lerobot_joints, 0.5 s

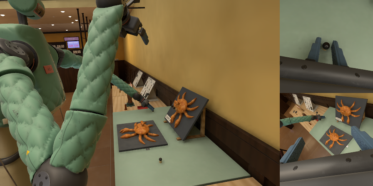R joints 41 43 1 133 -83 86 20, 587 -228 1520, 36 82 -45, 79 -52 -32, 110. L joints 60 70 -99 78 -16 8 -84, 804 647 888, 71 -27 -65, -35 -93 0, 26. Torso joints 912. Camera 527 -973 1469, 9 97 -24, 99 -11 -6
{"right_j1.pos": 40.7, "right_j2.pos": 42.8, "right_j3.pos": 0.9, "right_j4.pos": 133.2, "right_j5.pos": -83.1, "right_j6.pos": 86.1, "right_j7.pos": 19.8, "right_grip.pos": 100, "left_j1.pos": 60.0, "left_j2.pos": 69.6, "left_j3.pos": -99.4, "left_j4.pos": 78.1, "left_j5.pos": -16.0, "left_j6.pos": 7.9, "left_j7.pos": -83.9, "left_grip.pos": 23, "t1.pos": 912.1}

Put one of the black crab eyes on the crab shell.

{"right_j1.pos": 40.7, "right_j2.pos": 42.8, "right_j3.pos": 0.8, "right_j4.pos": 133.1, "right_j5.pos": -83.1, "right_j6.pos": 86.1, "right_j7.pos": 19.7, "right_grip.pos": 100, "left_j1.pos": 59.3, "left_j2.pos": 69.4, "left_j3.pos": -98.8, "left_j4.pos": 77.9, "left_j5.pos": -15.8, "left_j6.pos": 7.8, "left_j7.pos": -84.3, "left_grip.pos": 23, "t1.pos": 912.1}
